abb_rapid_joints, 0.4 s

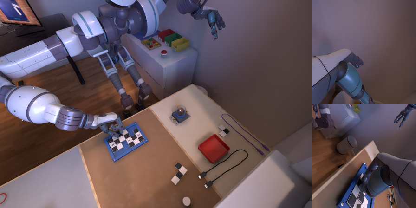R joints 113 89 -87 121 121 -46 -89, 592 -345 36, 42 11 -90, -11 99 7, 0, tips 21 45 153, 24 73 154, 9 55 80. L joints 26 133 25 141 85 -101 -171, 550 400 322, 61 26 -75, 39 -92 0, 119, tips 21 14 152, 30 -130 154, 6 -130 154. Torso joints 275. Base. Camera 1010 -387 720, -51 36 -78, 61 79 -3
T_ROB_R: MoveAbsJ [112.7,88.6,-87.3,121.1,120.6,-45.7,-88.7], vmax, fine, tool0;
T_ROB_R: g_MoveTo 0.0;
T_ROB_R: Set_thumb [21.5,45.2,152.8];
T_ROB_R: Set_index [24.3,73.1,154.4];
T_ROB_R: Set_middle [9.0,55.5,80.0];
T_ROB_L: MoveAbsJ [25.7,132.7,24.9,141.0,85.2,-100.6,-170.5], vmax, fine, tool0;
T_ROB_L: g_MoveTo 119.0;
T_ROB_L: Set_thumb [21.4,13.5,151.9];
T_ROB_L: Set_index [29.9,-129.6,153.6];
T_ROB_L: Set_middle [5.8,-130.1,154.5];
Set_torso [274.9];
Set_base [0.0,0.0,0.0];

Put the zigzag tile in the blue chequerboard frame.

T_ROB_R: MoveAbsJ [112.1,88.6,-87.6,120.8,121.1,-44.8,-89.3], vmax, fine, tool0;
T_ROB_R: Set_thumb [22.4,51.0,151.2];
T_ROB_R: Set_index [25.0,67.8,153.0];
T_ROB_R: Set_middle [9.0,54.7,80.6];
T_ROB_L: MoveAbsJ [25.5,132.8,25.0,141.0,85.2,-100.6,-170.5], vmax, fine, tool0;
Set_base [0.1,-0.1,0.0];
